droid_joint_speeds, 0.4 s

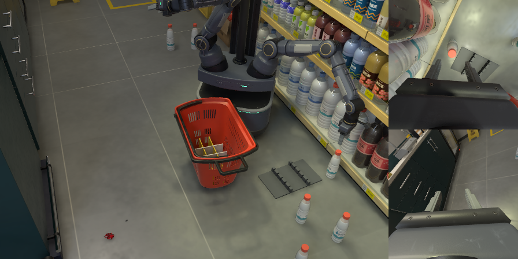R joints -75 46 -114 86 -38 86 108, 294 -414 843, -39 -83 -40, -70 55 -46, 58. L joints 55 53 9 60 -25 54 22, 414 635 294, 0 0 -100, 87 -50 0, 58. Torso joints 32. Base. Camera 2052 240 1664, -73 -19 -66, -25 97 0

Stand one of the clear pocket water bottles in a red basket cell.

[0.00, 0.00, 0.00, 0.00, 0.00, 0.00, 0.00, 0.47, 0.03, 0.15, -0.03, -0.02, -0.01, -0.14, -0.01, 0.47, 0.000, 0.000, 0.000, 0.000]
